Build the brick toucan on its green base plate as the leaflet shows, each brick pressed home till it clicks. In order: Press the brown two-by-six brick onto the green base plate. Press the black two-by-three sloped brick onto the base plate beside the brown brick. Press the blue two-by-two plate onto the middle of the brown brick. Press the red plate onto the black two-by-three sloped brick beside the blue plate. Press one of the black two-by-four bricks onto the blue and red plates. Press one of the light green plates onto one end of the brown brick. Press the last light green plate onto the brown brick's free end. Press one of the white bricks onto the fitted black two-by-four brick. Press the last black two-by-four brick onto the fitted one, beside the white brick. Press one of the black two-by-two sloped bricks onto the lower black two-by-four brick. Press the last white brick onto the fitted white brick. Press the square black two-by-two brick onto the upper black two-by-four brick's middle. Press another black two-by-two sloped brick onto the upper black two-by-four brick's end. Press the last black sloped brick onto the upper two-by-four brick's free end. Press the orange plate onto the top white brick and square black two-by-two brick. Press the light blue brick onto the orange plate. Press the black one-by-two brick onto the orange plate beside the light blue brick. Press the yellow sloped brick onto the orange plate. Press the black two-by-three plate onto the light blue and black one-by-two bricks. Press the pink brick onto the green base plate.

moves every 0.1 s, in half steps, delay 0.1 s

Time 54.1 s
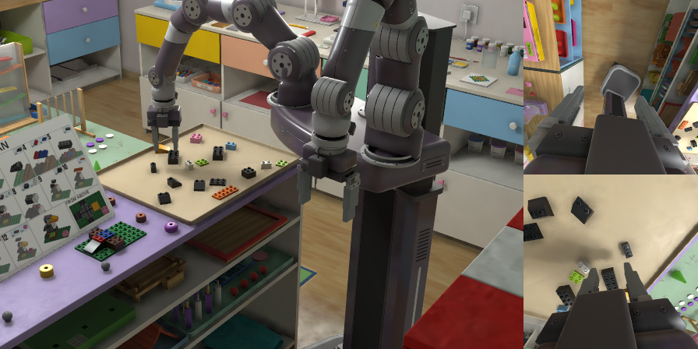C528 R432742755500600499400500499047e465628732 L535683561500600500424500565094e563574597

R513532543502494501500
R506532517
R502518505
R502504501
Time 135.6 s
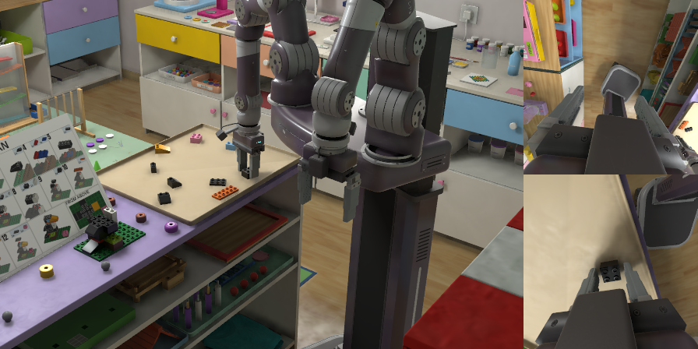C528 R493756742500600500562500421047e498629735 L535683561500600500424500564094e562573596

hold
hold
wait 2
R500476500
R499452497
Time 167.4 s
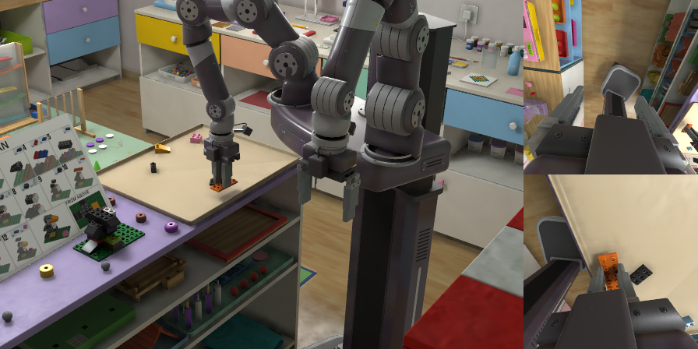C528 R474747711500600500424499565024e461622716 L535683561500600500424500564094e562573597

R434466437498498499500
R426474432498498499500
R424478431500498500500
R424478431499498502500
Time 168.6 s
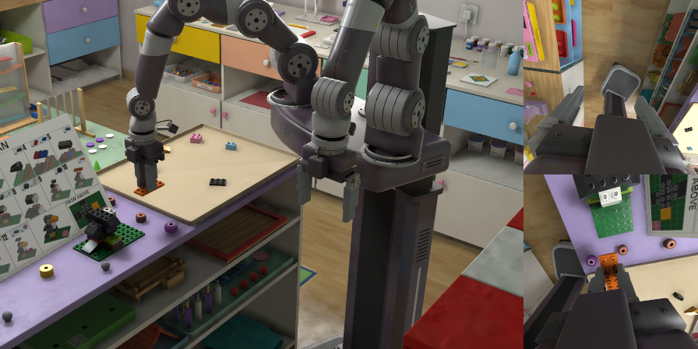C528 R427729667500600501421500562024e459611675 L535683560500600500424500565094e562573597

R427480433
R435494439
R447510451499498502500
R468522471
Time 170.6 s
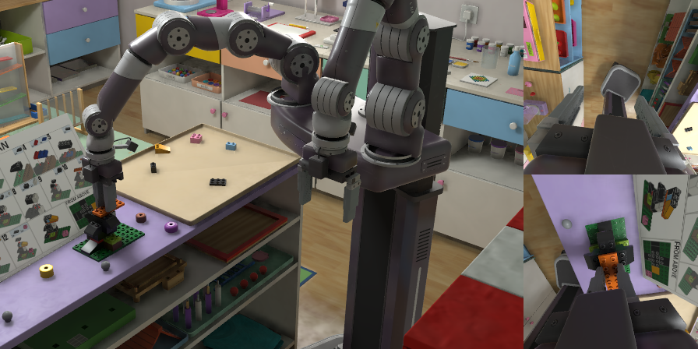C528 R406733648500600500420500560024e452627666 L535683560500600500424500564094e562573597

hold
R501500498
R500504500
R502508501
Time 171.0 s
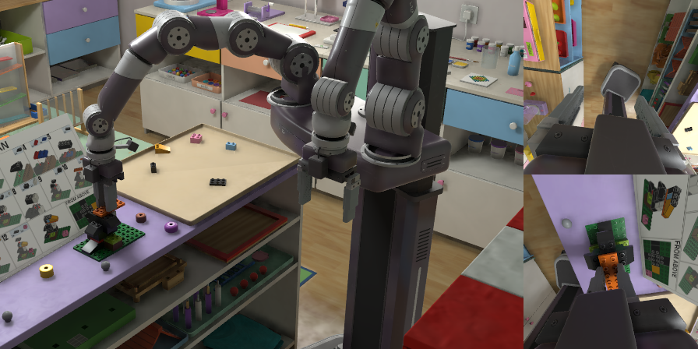C528 R407733648500600500420500560024e452627665 L535683560500600500424500565094e562573597

R502512501
R502516501
R502520501
R502522501
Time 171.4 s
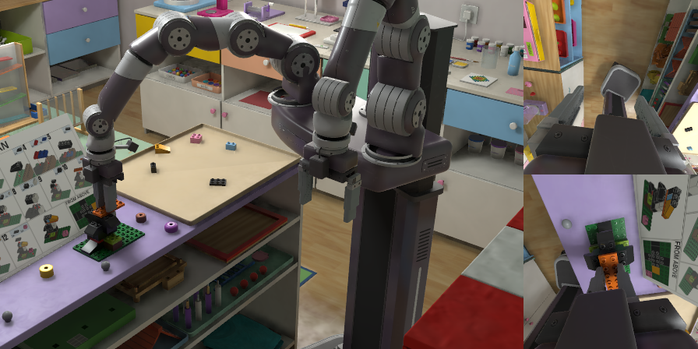C528 R407733648499600499420500560024e452627665 L536683560500600500424500564094e562573596

hold
hold
hold
R502508501
R502498501500500500510
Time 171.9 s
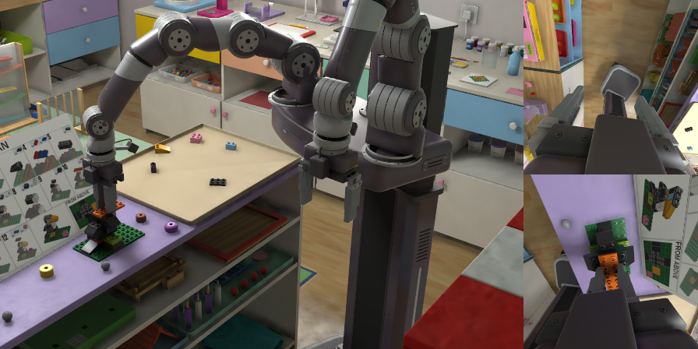C528 R407734648499600500420500560024e452628665 L536683560500600500424500565094e562573596

R502496501500500500508
hold
hold
R504492502
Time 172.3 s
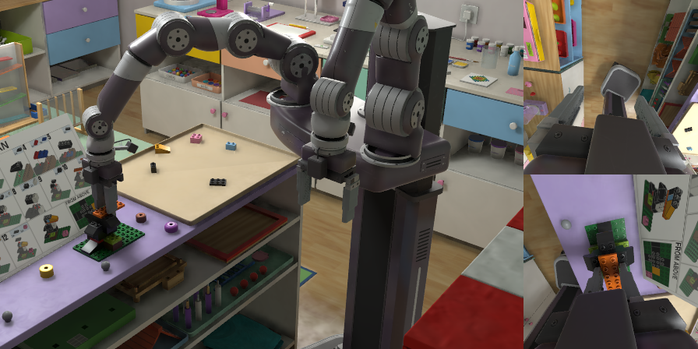C528 R406734648500600500420500560032e452627665 L535683560500600500424500565094e563573597

R502474501
R503456506
R516452529500498500500
R530462558500496500500
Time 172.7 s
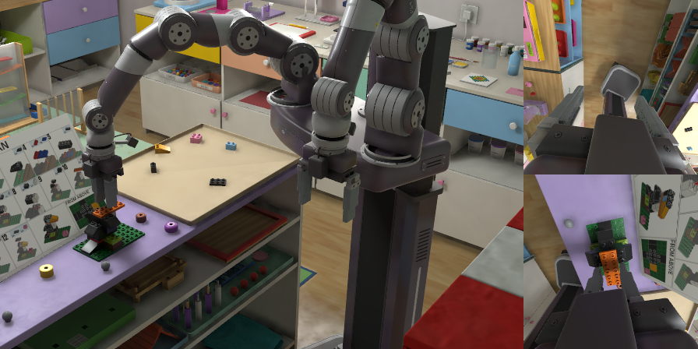C528 R407729649499600500420500560032e454623666 L535683560500600500424500564094e563573597

R541482579501494498500
R547502592501494498500
R550510596501494498500
R551510594501494498515
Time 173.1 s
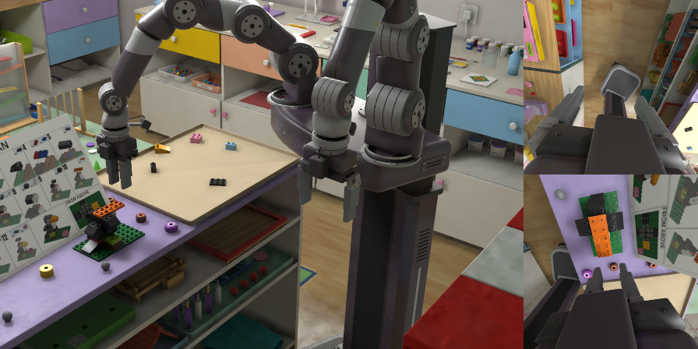C528 R415725665500600500418500557032e456613675 L535683560500600500424500565094e563573597

R551510594500494500500
R550512596500494500500
R550512596503494499500
R550510596503494499500
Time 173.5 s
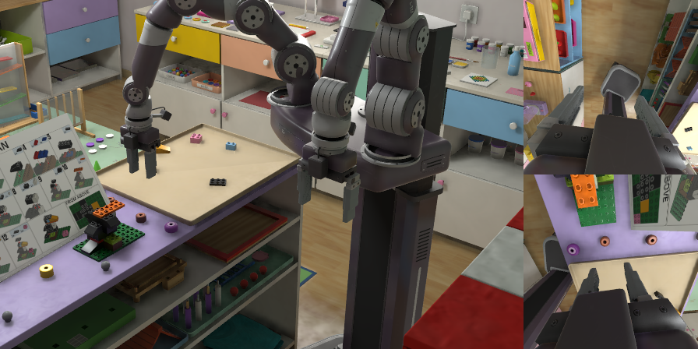C528 R426728685500600499415500553047e458609688 L535683560500600500424500565094e562573597

R551510594500494500500
R550512596500494500500
R550512596503494499500
R550510596503494499500
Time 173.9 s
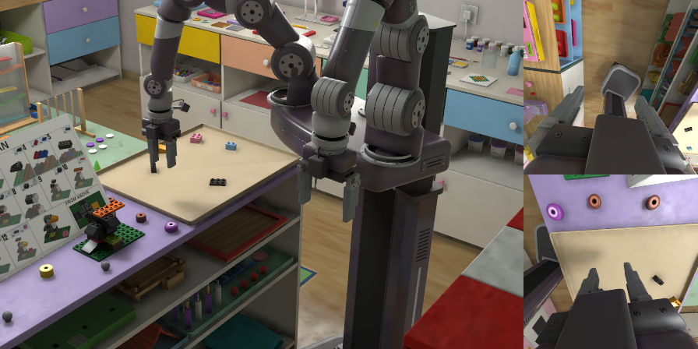C528 R436730706500600499413500549047e460608703 L535683560500600500424500564094e562573597

R551512594500494500500
R550512596500494500500
R550512596503494499500
R550512596502494501500
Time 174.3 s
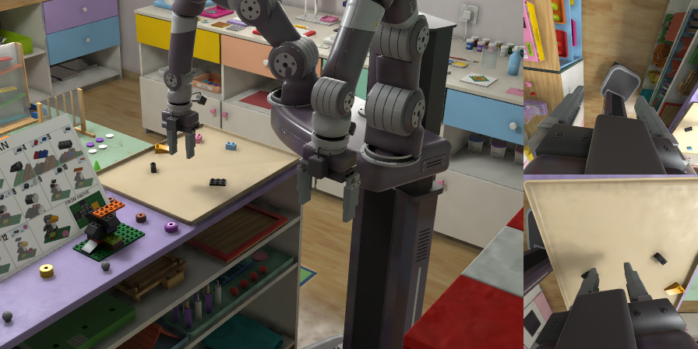C528 R447733727500600499411500545047e465609719 L535683560500600500424500565094e562573597

R550512596502494501500
R550512596503492499500
R550510596503492499500
R550510596500494500500
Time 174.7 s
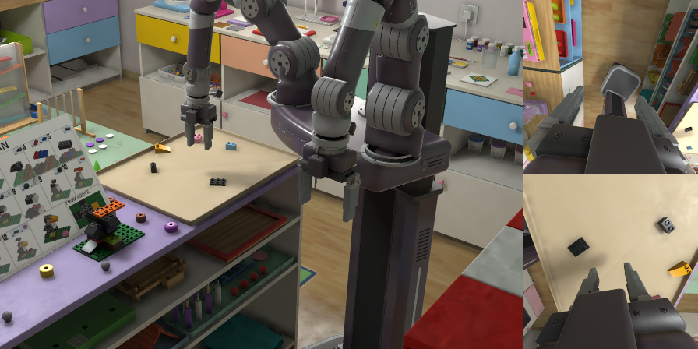C528 R458736748500600499409500541047e474612735 L535683561500600500424500564094e562573597

R547512597502494501500
R550514596503494499500
R550512596503494499500
R548512595503494499500
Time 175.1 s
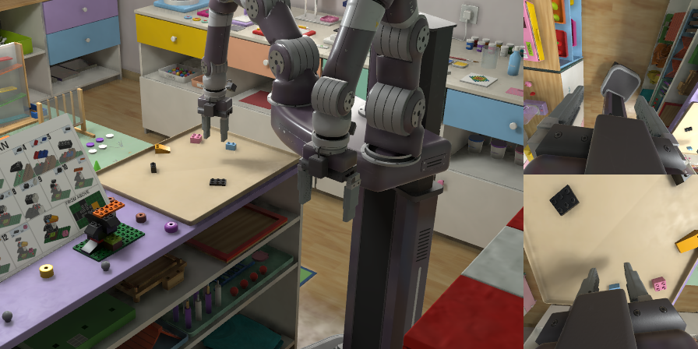C528 R469739769500600499407500536047e484617748 L535683561500600500424500564094e562573597

R542522585503494499500
R536534568
R523538542
R509534516
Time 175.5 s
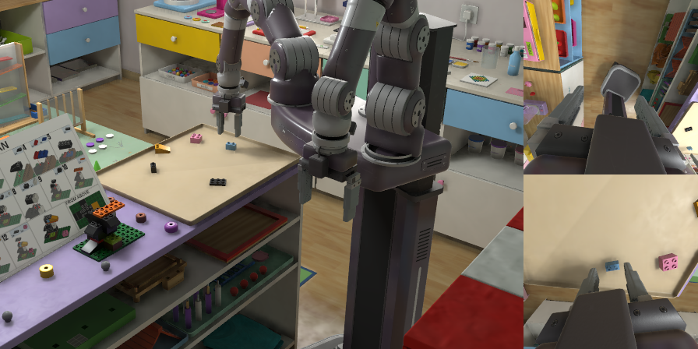C528 R478744788500600499406500533047e492626758 L535683561500600500424500564094e562573597

R502520505502498501500
hold
hold
R501498498
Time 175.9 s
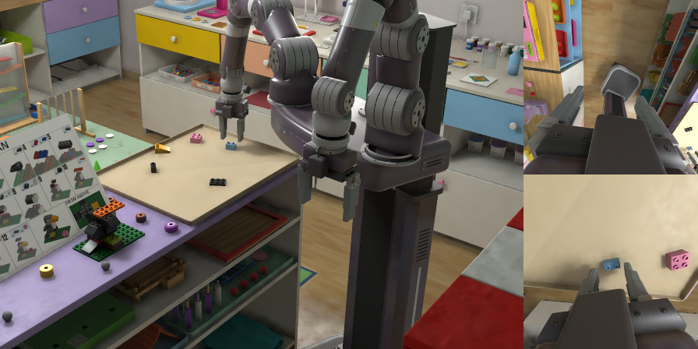C528 R479749790500600500405500532047e493630760 L535683561500600500424500564094e562573596

hold
hold
hold
R498498499
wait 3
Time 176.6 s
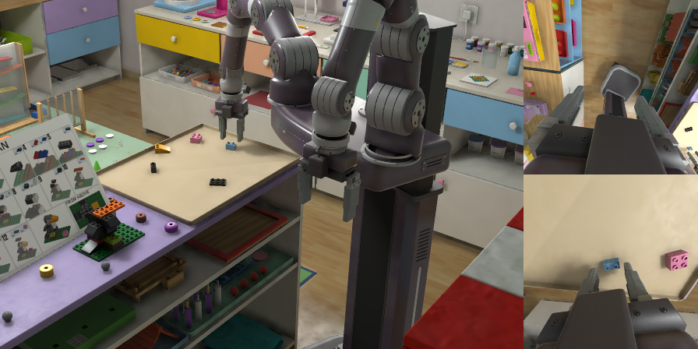C528 R479749790500600500405500532047e493631760 L535683561500600500424500565094e562573597

R499512497500502500500
R497526496500504500500
R497530496
R498526499
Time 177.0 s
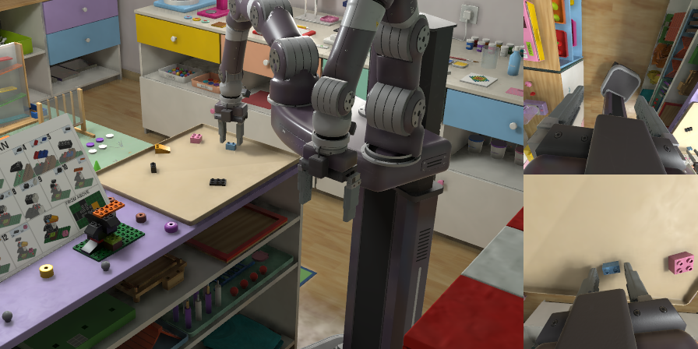C528 R479753790500600500406500534047e492633760 L535683561500600500424500564094e562573597

R501514498
hold
hold
hold
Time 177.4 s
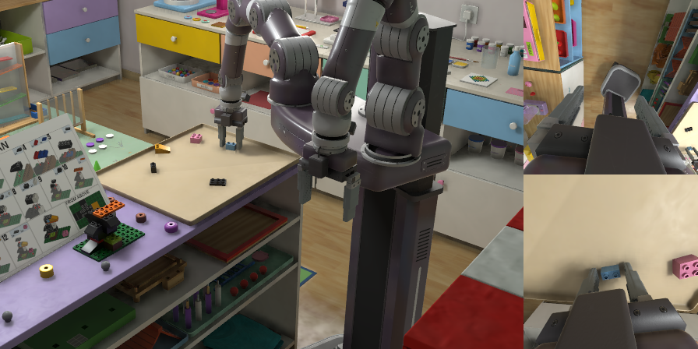C528 R478756790500600500406500534047e492637761 L535683561500600500424500565094e562573597

R501498498500500500472
hold
hold
hold
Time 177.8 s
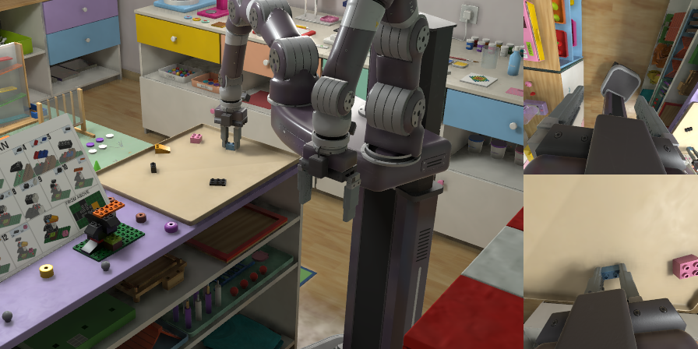C528 R478756790500600500406500534030e492637761 L535683561500600500424500565094e562573597

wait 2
R501476498
R498452495
R488438475
R477438451498502499500
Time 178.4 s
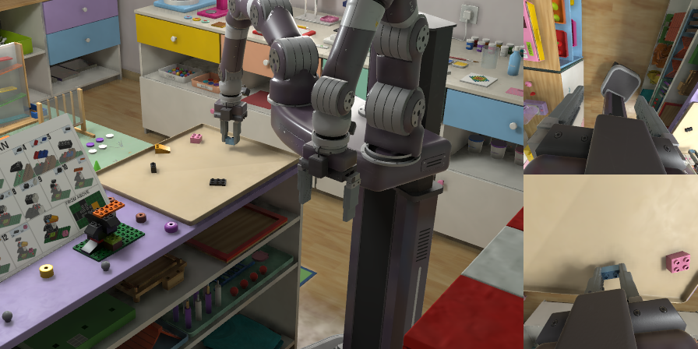C528 R478749789499600500406499534030e492632760 L535683561500600500424500564094e562573597

R464454425498506499500
R454474409498506499500
R451484402500506500500
R452484401500506500500
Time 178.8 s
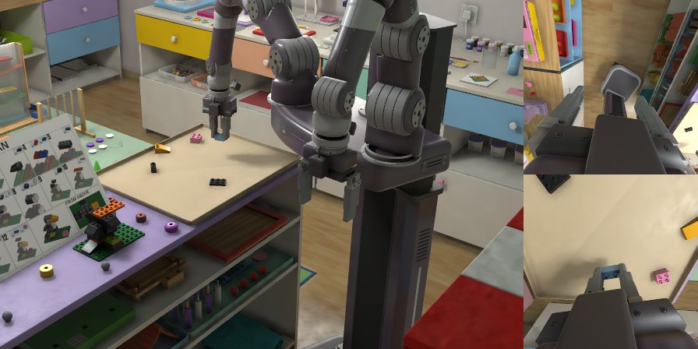C528 R469741772500600501407500537030e485620751 L535683561500600500424500564094e562573597

R452484401498506499500
R454484402497506501500
R454484402499506502500
R452484401500506500500
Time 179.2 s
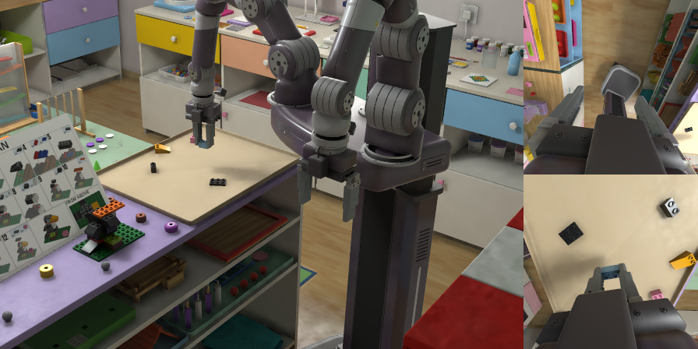C528 R459737751500600501409500541030e475614738 L535683561500600500424500565094e562573597

R452484401498506499500
R452484401497506501500
R454486402497506501500
R451486402499506502500
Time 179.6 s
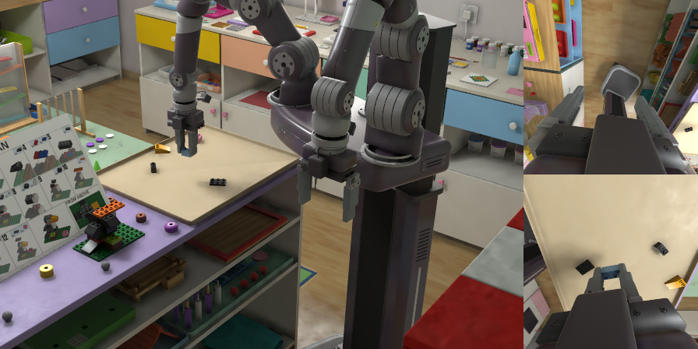C528 R448734729500600501411500545030e467611722 L535683560500600500424500565094e562573597

R451484402499506502500
R452484401498504499500
R452484401498504499500
R451486402497506501500
